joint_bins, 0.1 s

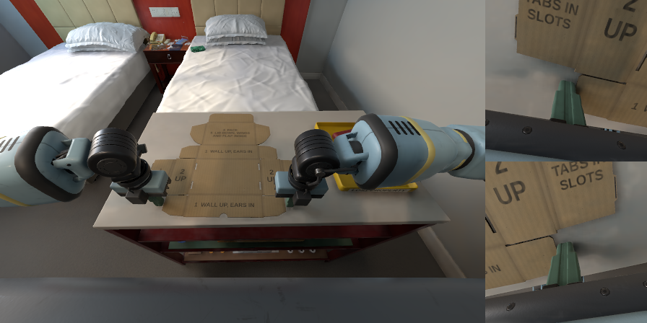R joints 116 38 -100 123 -98 82 -93, 402 -135 832, 0 0 -100, -3 -100 0, 0. L joints 105 57 -87 126 79 -87 69, 405 240 832, 0 0 -100, 0 -100 0, 0. Torso joints 377. Base. Head 0 52. Camera 200 0 1273, 62 0 -78, 0 -100 0

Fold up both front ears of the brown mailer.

128 128 128 128 128 128 128 1 128 128 128 128 128 128 128 1 128 128 128 128 128 128
